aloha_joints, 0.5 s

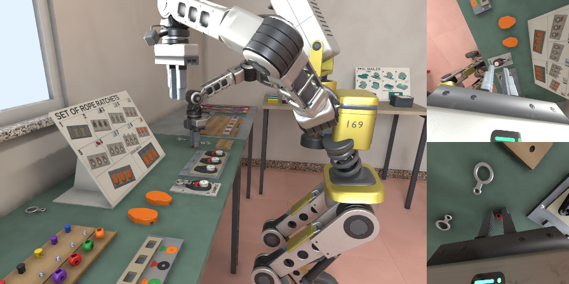R joints 107 22 -126 76 -66 66 -8, 528 -143 16, 0 0 -100, -79 61 0, 19. L joints 153 54 -127 90 -56 108 94, 390 330 313, 0 0 -100, 90 -44 0, 18. Torso joints 288. Base. Camera 89 1001 425, 28 -91 -31, -96 -29 0
[2.665, 0.935, -2.209, 1.576, -0.985, 1.877, 1.643, 0.16, 1.861, 0.383, -2.194, 1.329, -1.153, 1.160, -0.136, 0.17, 0.288, 0.000, 0.000, 0.000]

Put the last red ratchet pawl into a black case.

[2.665, 0.935, -2.209, 1.576, -0.985, 1.877, 1.643, 0.16, 1.861, 0.383, -2.194, 1.330, -1.153, 1.160, -0.135, 0.00, 0.288, 0.000, 0.000, 0.000]
